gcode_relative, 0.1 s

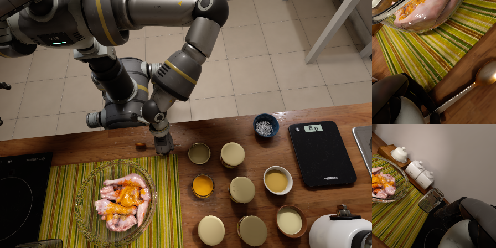R 471 -51 325, 0 0 -100, 100 0 0, 81, tips 13 -10 103, 18 89 104, 3 90 105, -11 90 102, -24 88 86. L 516 299 8, -29 6 -96, -96 4 29, 0, tips 15 -34 89, 16 -44 90, 6 -38 53, -9 -36 47, -18 -35 43. Camera 756 415 750, -39 -4 -92, 8 99 -7

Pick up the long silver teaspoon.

T2 G91 G1 X-0.6 Y-1.5 Z-0.8 A0.0 B1.2 C0.2 S0.5
